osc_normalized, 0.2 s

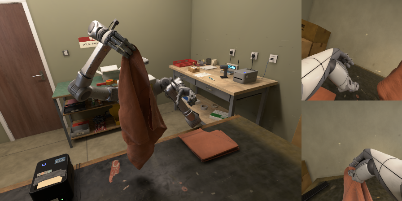R 680 -172 675, 50 60 -62, 87 -34 36, 0, tips 19 52 130, 25 63 137, 6 58 135, -12 54 132. L 582 126 331, 63 -66 -41, -78 -54 -31, 59, tips 12 -13 134, 25 -88 135, 6 -89 135, -11 -89 131. Base. Camera 1349 -339 768, -86 29 -42, 36 93 -8

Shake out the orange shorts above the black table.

[0.000, 0.002, 0.028, 0.006, 0.006, -0.004, 1.00, 0.000, 0.000, 0.000, 0.000, 0.000, 0.000, 0.000, 0.000, 0.000, 0.000, 0.000, 0.000, -0.002, -0.003, 0.015, 0.007, -0.010, -0.012, -0.14, 0.000, 0.000, 0.000, 0.000, 0.000, 0.000, 0.000, 0.000, 0.000, 0.000, 0.000, 0.000, -0.002, 0.000, 0.000]
